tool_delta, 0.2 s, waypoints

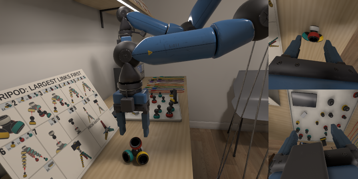R -39 83 850, 0 100 0, -5 0 100, 94. L -20 248 445, 0 100 0, 96 0 -28, 63. Base. Camera 1167, -2 26 96, 100 8 0

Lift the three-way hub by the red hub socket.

R500500500 L500502514500500500500 B500500500
